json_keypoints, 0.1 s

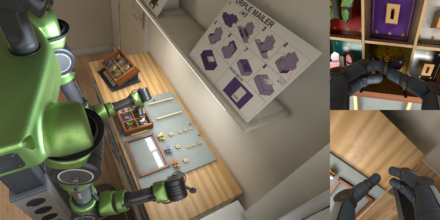R 413 -257 965, 1 0 -100, -70 -71 -1, 14, tips 0 -16 146, 12 15 147, -12 15 147. L 471 339 848, 0 -5 -100, -1 100 -5, 4, tips 0 11 128, 12 -10 131, -12 -10 131. Base. Camera 108 -543 1982, 36 56 -75, 90 -42 11
{"right": {"points": [412.4, -257.1, 1084.8, 425.1, -244.6, 964.9, 401.2, -268.9, 964.7], "thumb": [0.0, -16.4, 145.9], "index": [11.5, 14.8, 146.5], "middle": [-11.5, 14.6, 146.6]}, "left": {"points": [471.1, 344.9, 968.1, 470.9, 351.1, 847.7, 471.2, 327.1, 848.9], "thumb": [0.0, 10.7, 128.4], "index": [11.5, -10.4, 130.5], "middle": [-11.5, -10.4, 130.6]}, "base": [0.0, 0.0, 0.000]}

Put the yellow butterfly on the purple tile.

{"right": {"points": [412.1, -257.1, 1084.9, 424.7, -244.7, 965.0, 401.0, -268.8, 964.8], "thumb": [0.0, -16.3, 146.0], "index": [11.5, 14.5, 146.5], "middle": [-11.5, 14.0, 146.6]}, "left": {"points": [470.8, 344.9, 968.2, 470.6, 353.9, 847.6, 470.9, 324.2, 849.1], "thumb": [0.0, 14.0, 129.5], "index": [11.5, -12.9, 130.5], "middle": [-11.5, -12.9, 130.6]}, "base": [0.0, -0.2, 0.000]}
